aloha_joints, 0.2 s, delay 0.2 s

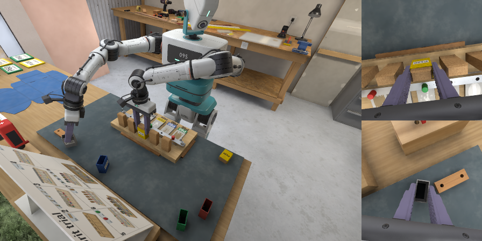R joints 94 16 -107 45 84 -72 66, 706 -242 912, 31 -21 -93, -55 -83 0, 27. L joints 111 6 -117 77 118 -73 62, 492 7 936, -1 0 -100, -1 -100 0, 45. Torso joints 347. Base. Camera 923 427 1512, -67 -35 -65, -52 85 8
[1.940, 0.104, -2.035, 1.347, 2.053, -1.271, 1.074, 0.35, 1.646, 0.277, -1.864, 0.783, 1.463, -1.260, 1.144, 0.21, 0.347, 0.000, 0.000, 0.000]

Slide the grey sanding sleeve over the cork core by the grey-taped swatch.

[1.939, 0.105, -2.034, 1.346, 2.054, -1.273, 1.072, 0.43, 1.646, 0.277, -1.864, 0.783, 1.463, -1.260, 1.144, 0.18, 0.347, 0.000, 0.000, 0.000]
